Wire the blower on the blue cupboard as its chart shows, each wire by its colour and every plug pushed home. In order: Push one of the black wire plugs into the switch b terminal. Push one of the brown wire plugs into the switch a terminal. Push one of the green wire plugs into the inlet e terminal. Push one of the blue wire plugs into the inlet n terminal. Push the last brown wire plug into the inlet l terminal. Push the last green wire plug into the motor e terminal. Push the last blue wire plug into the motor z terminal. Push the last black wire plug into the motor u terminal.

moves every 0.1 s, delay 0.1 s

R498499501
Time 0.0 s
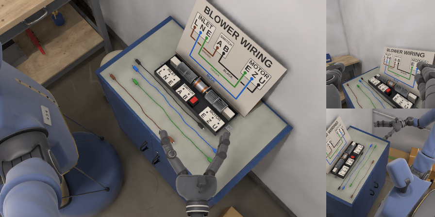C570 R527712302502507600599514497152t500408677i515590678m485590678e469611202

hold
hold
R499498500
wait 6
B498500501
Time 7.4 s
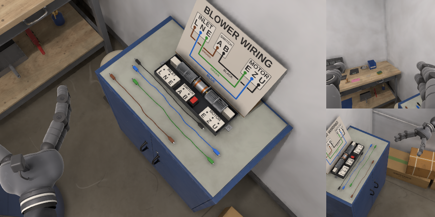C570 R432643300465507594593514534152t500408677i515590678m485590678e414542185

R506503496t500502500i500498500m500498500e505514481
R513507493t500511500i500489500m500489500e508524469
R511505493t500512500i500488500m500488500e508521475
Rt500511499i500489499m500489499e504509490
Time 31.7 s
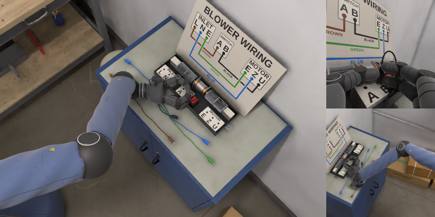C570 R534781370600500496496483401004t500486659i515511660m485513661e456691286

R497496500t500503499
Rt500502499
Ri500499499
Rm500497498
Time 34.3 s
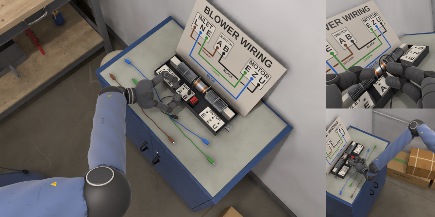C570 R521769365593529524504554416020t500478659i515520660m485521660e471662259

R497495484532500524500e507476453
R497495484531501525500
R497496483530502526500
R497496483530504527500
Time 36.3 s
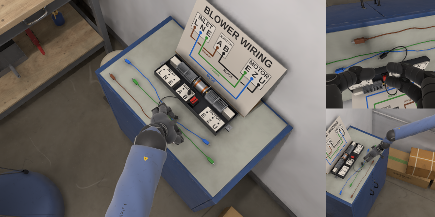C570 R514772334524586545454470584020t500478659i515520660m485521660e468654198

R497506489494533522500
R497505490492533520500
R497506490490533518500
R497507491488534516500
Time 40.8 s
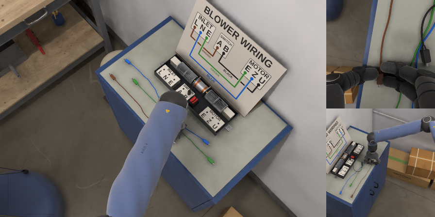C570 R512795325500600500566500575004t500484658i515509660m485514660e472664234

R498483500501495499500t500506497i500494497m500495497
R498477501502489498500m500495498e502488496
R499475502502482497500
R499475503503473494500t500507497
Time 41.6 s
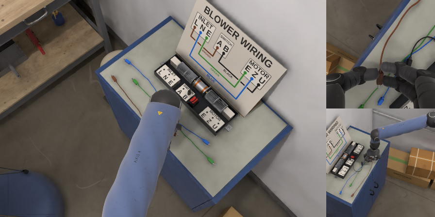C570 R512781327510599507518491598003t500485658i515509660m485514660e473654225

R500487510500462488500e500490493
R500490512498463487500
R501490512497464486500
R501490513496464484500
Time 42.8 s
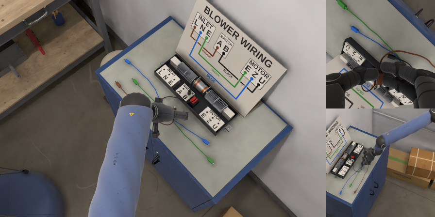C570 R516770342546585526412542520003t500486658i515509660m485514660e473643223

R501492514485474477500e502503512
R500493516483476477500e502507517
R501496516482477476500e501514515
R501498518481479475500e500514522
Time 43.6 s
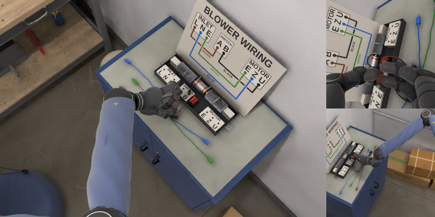C570 R519767356576558529467573440003t500486658i515509660m485514660e473648239

R502502519477489474500e495512544
R501503520477491473500
R502503521477493473500
R501502522478496473500
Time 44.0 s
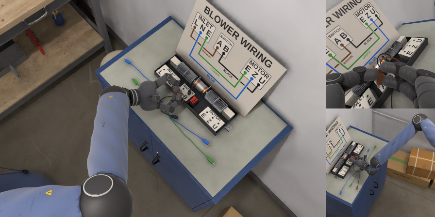C570 R521768364589538527503553415003t500486658i515509660m485514660e472652257

R502503521478498474500
R504507517480500477500
R506511513483502480500
R507514508488502484500
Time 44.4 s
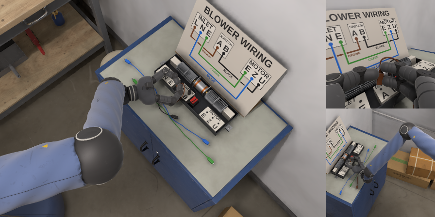C570 R524770372596513523521519404003t500486658i515509660m485514660e466659280

R507514505492502489500
R506511502495501493500
R504508501497501496500t500508496
Rt500507497i500493497m500493497
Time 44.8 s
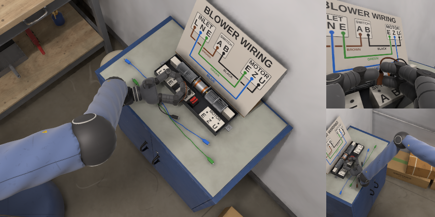C570 R527776375598500520520502402003t500486658i515509660m485514660e460670291

R499500500t500506497i500494497m500494497
hold
hold
hold
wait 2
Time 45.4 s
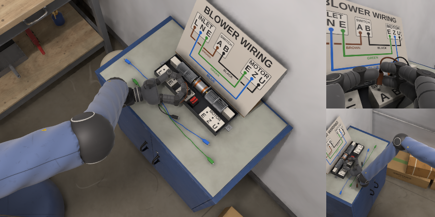C570 R528777375598499520520501402003t500485658i515509660m485514660e459671292

hold
hold
R499499500497500498500
R499501501494500497500
R499503501495500497500
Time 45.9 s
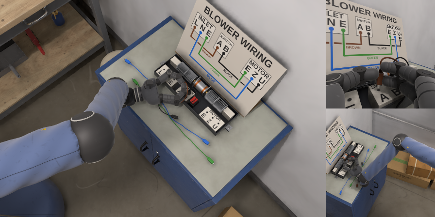C570 R528777375598498520520498402003t500485658i515509660m485514660e459672293

R499503500497500498500
R498503499
R498502499
R498501500
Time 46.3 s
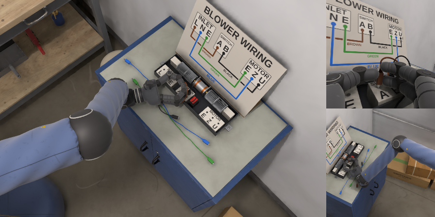C570 R528779375598496520520493402003t500485658i515509660m485514660e458674295

Rt500508496i500493496m500493497
hold
Rt500509495i500492495m500492496
R498500499t500511494i500490495m500490495
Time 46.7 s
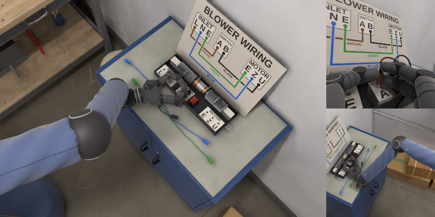C570 R528779376598496520520493402003t500485658i515509660m485514660e457674295

R498502499t500513492i500488493m500488493
R498504499t500514492
R497506499
R497508499
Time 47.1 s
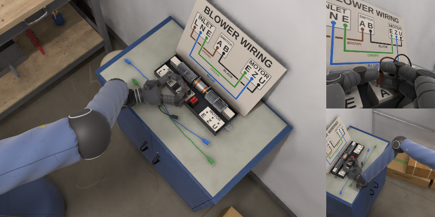C570 R528780376598496520520493402002t500486658i515508660m485514660e457675295

R497510499
R498510498
R498507499
hold
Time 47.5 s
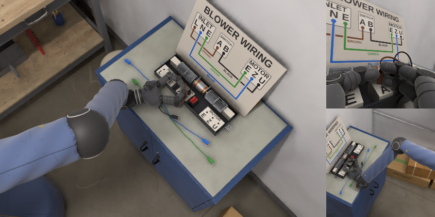C570 R528781375598496520520493402002t500486658i515508660m485514660e456676296

hold
R498506499t500511494i500490495m500490495
R498504499t500508496i500493496m500493496
R498501499t500506497i500494497m500494497
R498499499t500504498i500495498m500495498
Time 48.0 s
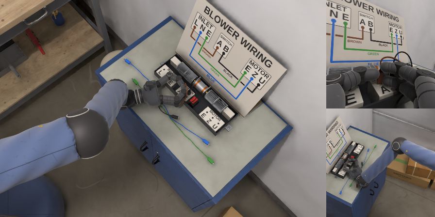C570 R528781375598496520520493402003t500486658i515509660m485514660e456676296

R498497499t500503498i500496498m500496498
R498496499t500503499i500496499
R498496499t500503499i500497499m500497498
Rt500502499
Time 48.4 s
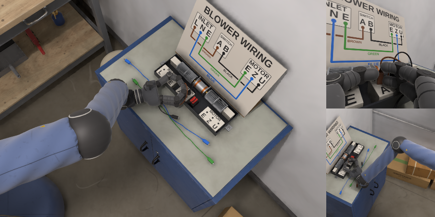C570 R528781375598497520520493402004t500485658i515509660m485514661e457675296

hold
Rt500502499m500497499
Ri500498499
Rt500500499i500501499m500499499
Rt500496500i500507500m500503499
Rt500494500i500511499m500506499
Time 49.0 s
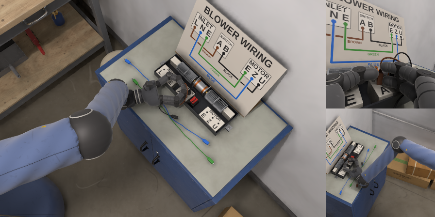C570 R528781375598496520520493402005t500484659i515509660m485515661e457675295

Rt500494500i500511500
Ri500507500m500504500
hold
hold
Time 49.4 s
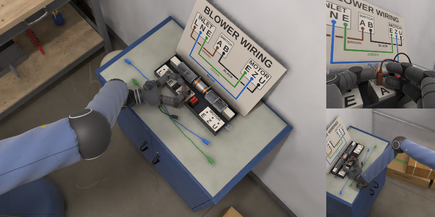C570 R528781375598496520520493402020t500478658i515520660m485520660e457675295

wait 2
R498497500
R496497499
R493496498500500501500
R488492497501499503500
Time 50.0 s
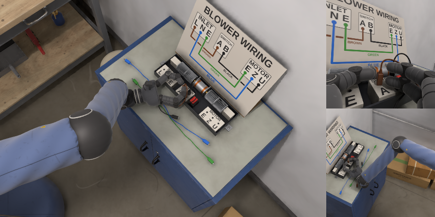C570 R527780375598497520520493402020t500477659i515520660m485521660e457675295

R484486497503499506500
R481480496505498511500
R479476495506496516500
R479475496508495521500e518450471
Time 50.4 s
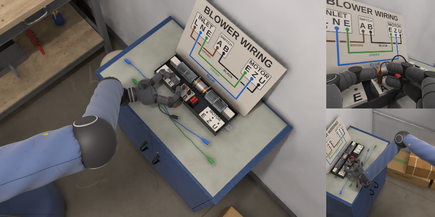C570 R521775374597507523523501403021t500477659i515521660m485521660e461669289

R480479499509496525500
R482485501510497528500e516461460
R482491503510497529500e516479447
R483494504509497529500e513496440
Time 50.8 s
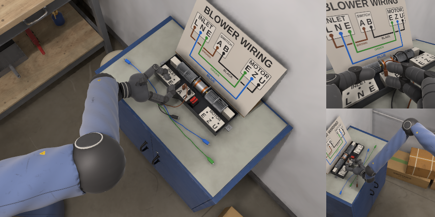C570 R513769374588536531523523405021t500477659i515521660m485521660e468651273

R484494504509498530500e511499446
R483494506509500531500e507496461
R481494507508501531500
R479494507506503531500
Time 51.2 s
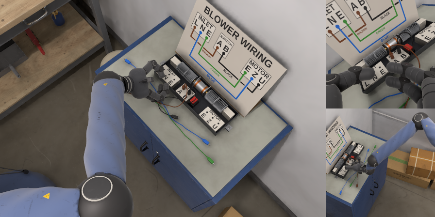C570 R506768377567563538510543410021t500477659i515521660m485521660e472649253

R479494506504505532500
R478496507502508532500
R477499508499510531500
R474504509496512530500e497502524
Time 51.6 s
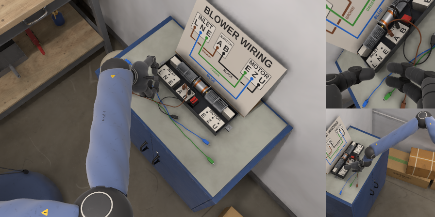C570 R497767380539584538482547414021t500477659i515521660m485521660e473649247

R473510510492514528500e495505537
R471515511488517524500e491508553
R471520512485518520500
R474523510484516515500e484512564
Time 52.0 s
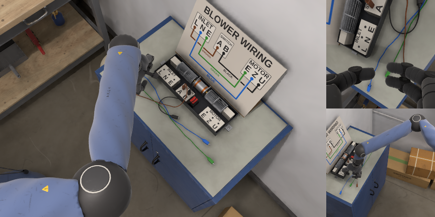C570 R486773383512597523450526417021t500477659i515521660m485521660e471650260

R479527507485514510500e482512562
R487525505488510505500e483513551
R492523503491507503500e484514538
R496520499
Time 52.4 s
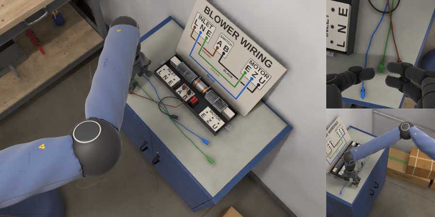C570 R479784386500600504434503425021t500477659i515521660m485521660e466654282

R498512500498502500500
R498507499
hold
hold
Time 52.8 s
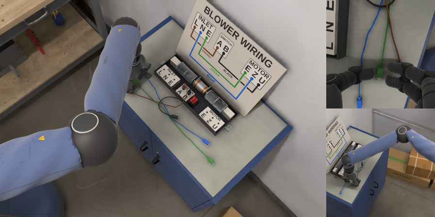C570 R478789386500600500432500427021t500477659i515521660m485521660e463658288

hold
R499501500497499501500
R499505500495499503500
R498508501494499504500
R498509501495499504500
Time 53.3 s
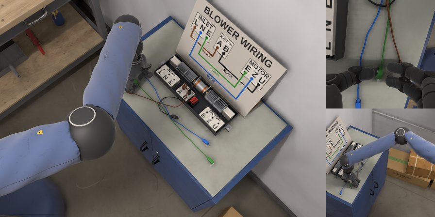C570 R478791386497600496433495426021t500477659i515521660m485521660e462659291

R498506500497499502500
R498504500
hold
hold
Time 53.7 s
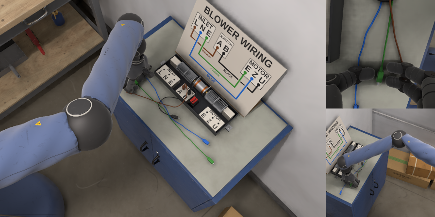C570 R478794386494600492434490426021t500477659i515521660m485521660e459661297

hold
hold
Rt500505500i500496500m500496500
Rt500506500i500495500m500495500
Rt500506500i500495500m500495500
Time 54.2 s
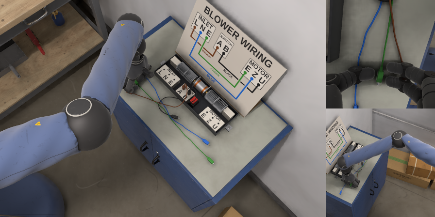C570 R478794386494600492434490426019t500478659i515520660m485520660e459661297

Rt500504500i500495500m500495500
Rt500503500i500495500m500495500
Rt500503500i500495500m500495500
Rt500501500i500495500m500498500
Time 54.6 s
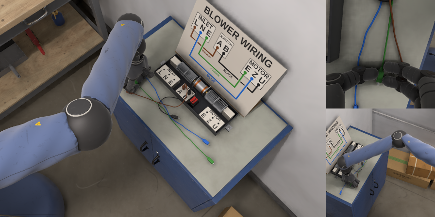C570 R478794386494600492434490426007t500484659i515514660m485514660e459661297

Rt500500499i500499499
R499499499t500501498i500498498m500498498
Rt500504497i500498497m500496497
Ri500497498
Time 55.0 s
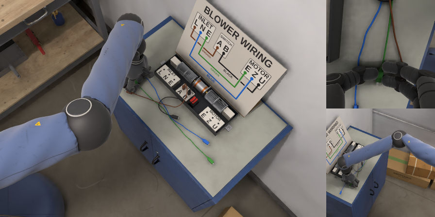C570 R478794386494600492434490426006t500484659i515512660m485513660e459661297

hold
Rt500505498m500497499
hold
hold
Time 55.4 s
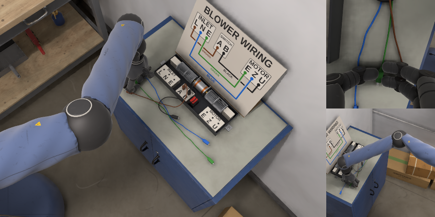C570 R478794386494600492434490426005t500485658i515512660m485512660e459661297

hold
R498497500
R498494500
R498489500
R499484499501499499500
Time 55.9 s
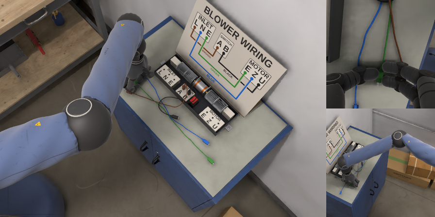C570 R478794386494600492434490426005t500485658i515512660m485513660e459661297

R500476499504496496500
R501470498507493493500
R503467498509490489500
R506469497511487486500
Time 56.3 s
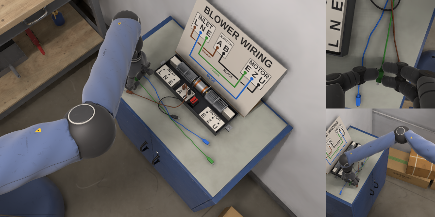C570 R479785386500600498438498422005t500485658i515512660m485513660e463655289

R509473499512485483500
R512479499511485480500
R513483499509485478500e508488475
R514486499507485476500e506490482
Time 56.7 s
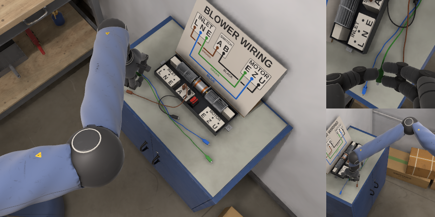C570 R483774386523596515457524413005t500485658i515512660m485513660e468646274

R514486499505486475500e503491488
R514487498503487474500
R514489498501489473500i500496498m500495498
R515492498498490472500
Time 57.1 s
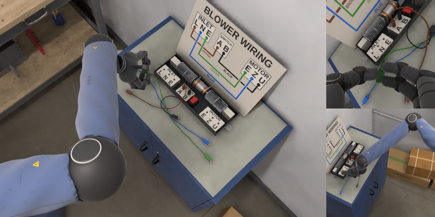C570 R491768386550582528487539409005t500485658i515512660m485513660e470641269

R515495500496491472500e497511513
R516499500495493471500e496521515
R517503499494495471500e494529516
R517505499492496471500e492529522
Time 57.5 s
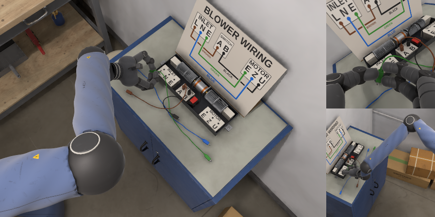C570 R498766385573560533514534407004t500485659i515512660m485512660e469644273

R516505500491498471500e488527532
R516505501490500471500
R515506501489501472500
R515507501489502473500
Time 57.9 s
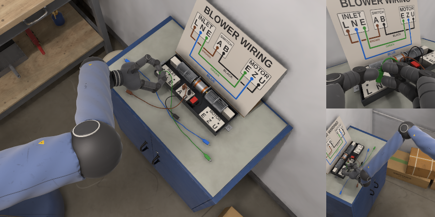C570 R507768385590532530527513405004t500485659i515512660m485512660e465655283

R515509501491503477500
R513513501493503481500
R511514501494503486500
R508514502496502491500
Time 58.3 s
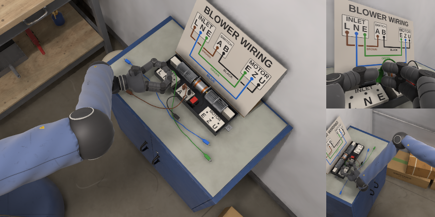C570 R514771385597506524525491404004t500485659i515512660m485512660e459669295

R505511502498502495500
R503507501499501497500
R500503500
hold
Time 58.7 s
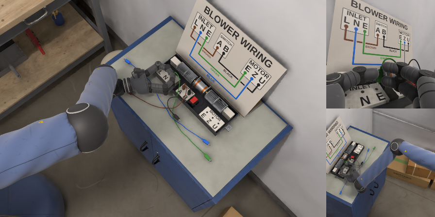C570 R517776386598498522521485403005t500485659i515512660m485512660e454677300

hold
hold
hold
R498498500500500499500
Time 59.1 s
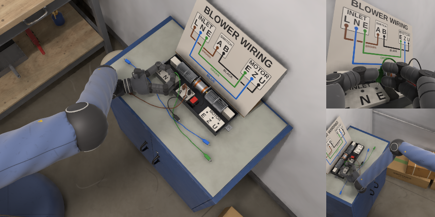C570 R517776386598497522521484404005t500485659i515512660m485512660e454677300

hold
R498499499
R499500499499500502500
R500503499498500505500
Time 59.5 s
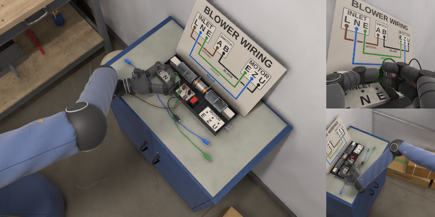C570 R517776386597497522521484404005t500485659i515512660m485512660e454677301

R500503500
R499504499
R498504499500500501500
R498502500
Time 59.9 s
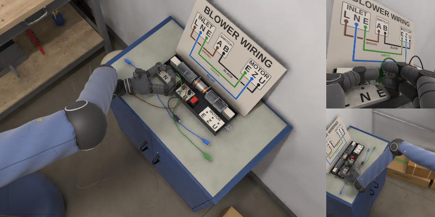C570 R518779386598501522522484404005t500485659i515512660m485512660e454676301

R498500500
hold
hold
R498502499
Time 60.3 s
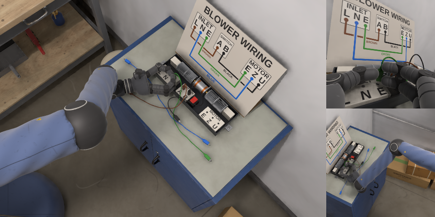C570 R518779386598502522522484404004t500485659i515511660m485512660e454676301

R497505498t500508495i500493497m500493497
R497507498t500513492i500490494m500489494
R497506499t500513492i500491495m500487493
R497507499t500514492m500486492
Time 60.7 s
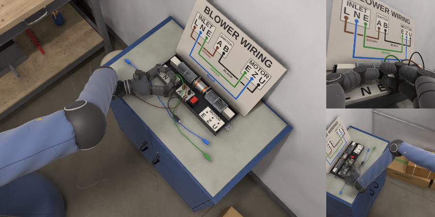C570 R517781386597502522522484404002t500486658i515507658m485513661e453677302

R498507498i500494497
R499507498i500497500m500484491
Rt500513492i500497500m500484492
hold
